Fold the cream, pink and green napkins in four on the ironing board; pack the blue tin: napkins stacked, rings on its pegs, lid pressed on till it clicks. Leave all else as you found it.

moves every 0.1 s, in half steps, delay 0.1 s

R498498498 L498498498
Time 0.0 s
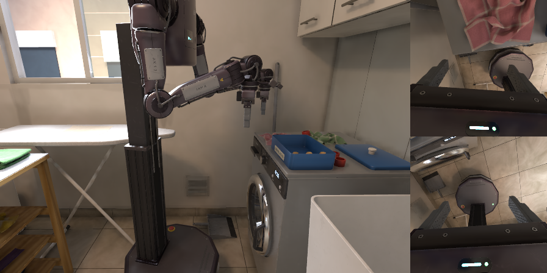C517 R540551459500600500477500403110e458526434 L586563573500600500477500403110e500524550

R498500486496500487500
R502500466492500466492 L497496495500500500492
R508494453489494460500 L498490477501506494500
R519490446489484468482 L500482449502516488487
R534490443488474478500 L507476424501526482500
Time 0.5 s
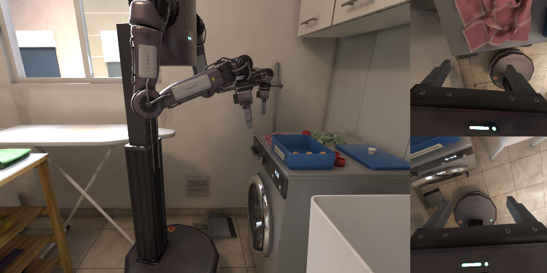C517 R542550452522597494480498402095e452525423 L587561570503600500474501403095e499524549

R546488443486470486487 L512472407502532476488
R552486442486468489500 L515468397502534474500
R552486442486466489488 L514468395500534476488
R550484444486466489500 L509466396500536476500
R550484444486466489488 L510466394502536474487
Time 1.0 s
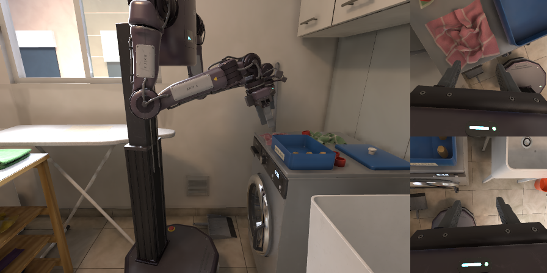C517 R556547436537593491510487401064e452525422 L591554544524597498447511416065e491526542

R550484442484466489500 L510466394502536474500
R550486444484468489488 L512464394500534476488
R552484444486468489500 L512466393500534476500
R552484444485466491500 L510466392500536474500
R535490459489476494500 L505474424501526482500
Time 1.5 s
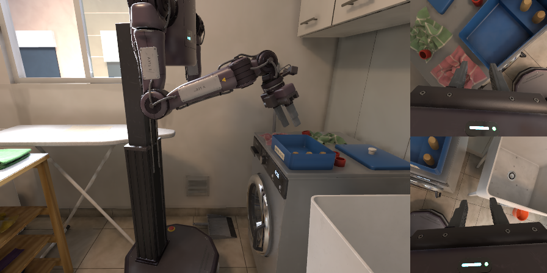C517 R571543421548587492538471412040e459526429 L594544514544589489427528438040e487526542

R513494484495490495500 L501488468499512492500
L499496496
hold
hold
hold
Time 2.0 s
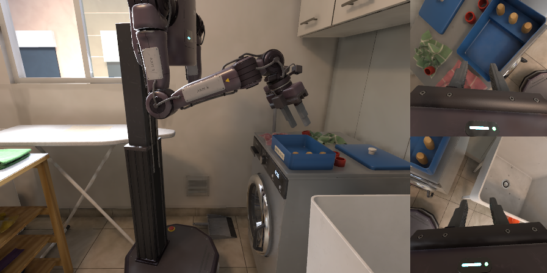C517 R574542417551586493544467416040e463526431 L595542507549586484424533445040e487526542

hold
B500500503
B499500507
B498500512
L496498501 B497499517
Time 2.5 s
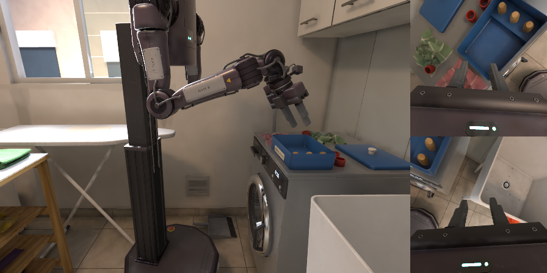C517 R575542419551586494545467417040e463526431 L595542509549586485424533443040e487526542

B496499522
B495499527
B495499532
B495499536
B494499540
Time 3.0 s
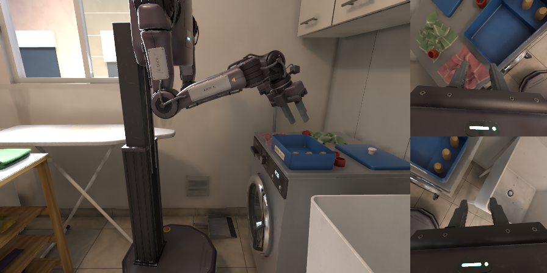C517 R579542431551586499553467422040e467526432 L590542523550586490430533436040e480526545

B493499544
B492498548
R496498499 B491498552
B491498556
B491498560
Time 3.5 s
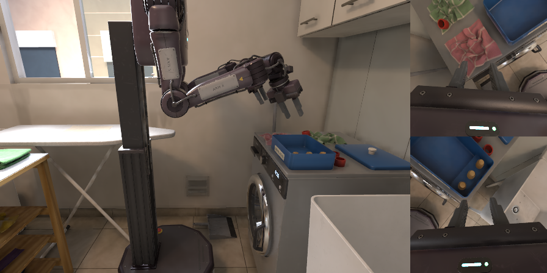C517 R584542455551586508566467433040e473526436 L578542547551586499443533425040e466526549

B490497563
B489497566
B489497570
B488498572
B488497575
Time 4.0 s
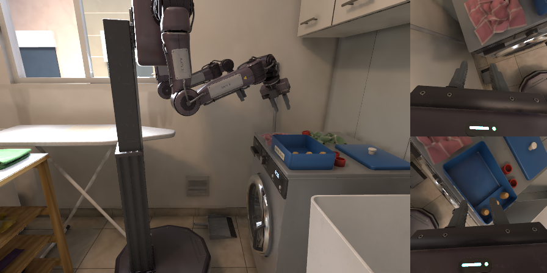C517 R583542489547586521581467452040e480526442 L554542577549586512464533413040e446526550

B488497576
B488497579
B487497581
B487497582
B486497583
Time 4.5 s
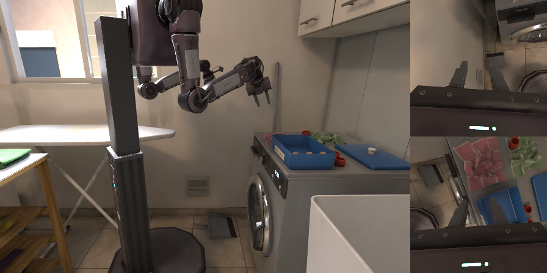C517 R571542528539586534592467478040e487526452 L517542603544586526492533406040e422526545

B486496584
B486496585
B487497586
B487497586
B486496586
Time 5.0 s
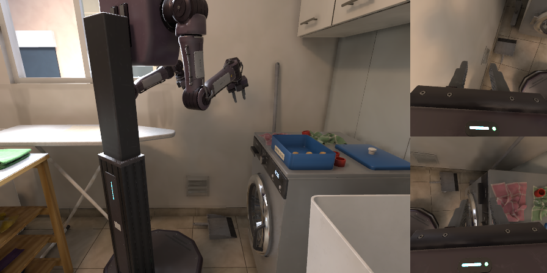C517 R546542563526586544594467508040e490526464 L471542617533586539522533408040e399526532

B486496585
B487497584
B487497583
B487497583
B487497581
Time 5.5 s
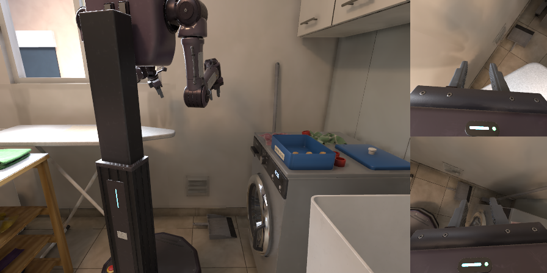C517 R511542589510586550586467538040e490526477 L422542615519586547550533420040e382526512

B487497579
B487497577
B488497575
B489497572
B489497569
